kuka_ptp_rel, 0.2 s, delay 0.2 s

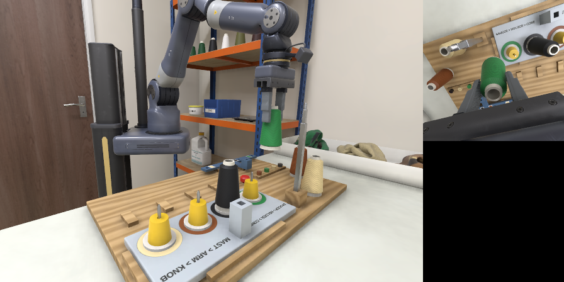R joints 54 42 66 0 72 3, 376 -429 239, 1 0 -100, -83 -55 -1, 45. Torso joints 546. Base. Camera 150 -935 284, 13 97 -21, 99 -13 2

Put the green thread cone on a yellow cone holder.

PTP_REL {A1 1.69, A2 1.40, A3 0.98, A4 0.00, A5 -2.38, A6 -1.70}
GRIP(39.8)
